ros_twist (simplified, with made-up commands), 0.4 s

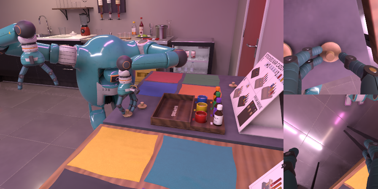R 328 -380 192, 0 0 -100, 0 100 0, 126, tips 0 -75 146, 12 74 147, -12 74 147. L 436 -6 33, 0 0 -100, 42 -91 0, 31, tips 0 24 145, 12 -24 146, -12 -24 146. Base. Camera 1298 -259 485, -86 33 -38, 37 93 -2

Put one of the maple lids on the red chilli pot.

right_twist: {linear: {x: 0.000, y: 0.000, z: 0.000}, angular: {x: 0.00, y: 0.00, z: 0.00}}
right_gripper: {position: 0.126}
right_thumb: {thumb_x: 0.000, thumb_y: 0.000, thumb_z: 0.000}
right_index: {index_x: 0.000, index_y: 0.000, index_z: 0.000}
right_middle: {middle_x: 0.000, middle_y: 0.000, middle_z: 0.000}
left_twist: {linear: {x: 0.000, y: 0.000, z: -0.001}, angular: {x: 0.00, y: 0.00, z: 0.00}}
left_gripper: {position: 0.024}
left_thumb: {thumb_x: 0.000, thumb_y: -0.013, thumb_z: 0.000}
left_index: {index_x: 0.000, index_y: 0.009, index_z: 0.000}
left_middle: {middle_x: 0.000, middle_y: 0.014, middle_z: 0.000}
cmd_vel: {linear: {x: 0.000, y: 0.000}, angular: {z: 0.000}}
